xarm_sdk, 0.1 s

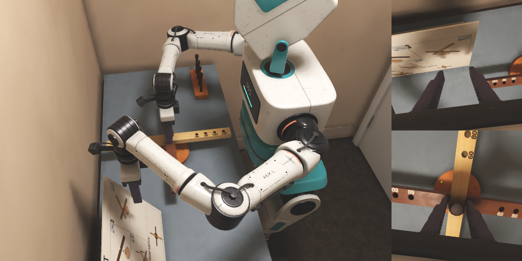R 402 -107 117, -1 0 -100, -2 -100 0, 42. L 522 200 240, 0 0 -100, -2 -100 0, 56. Base. Camera 439 789 1143, -10 -66 -75, -99 16 0
right.set_servo_cartesian([401.6, -106.8, 116.5, -179.8, 0.4, -1.2])
right.set_gripper_position(279)
left.set_servo_cartesian([521.5, 200.3, 240.2, 179.9, 0.1, -1.1])
left.set_gripper_position(374)
base.move(0.0, 0.0, 0.0)

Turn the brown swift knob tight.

right.set_servo_cartesian([401.3, -107.1, 116.6, -179.6, 0.4, 25.8])
left.set_servo_cartesian([521.5, 200.2, 240.3, 179.9, 0.1, -1.1])
base.move(-0.1, 0.0, 0.0)
